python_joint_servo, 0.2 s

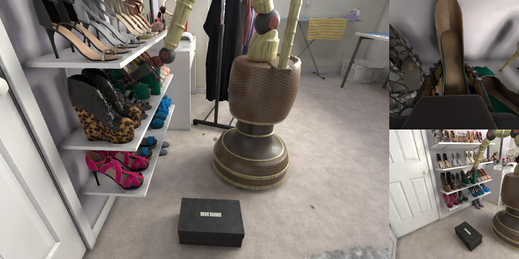R joints -19 28 45 84 30 -38 -14, 781 162 687, 86 -4 -51, -4 -100 0, 55. Torso joints 36. Camera 350 1226 1039, 4 -85 -52, -100 -5 0
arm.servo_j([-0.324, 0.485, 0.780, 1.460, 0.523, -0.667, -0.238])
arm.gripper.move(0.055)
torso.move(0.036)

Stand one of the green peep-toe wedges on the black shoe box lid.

arm.servo_j([-0.345, 0.418, 0.811, 1.535, 0.527, -0.705, -0.218])
arm.gripper.move(0.046)
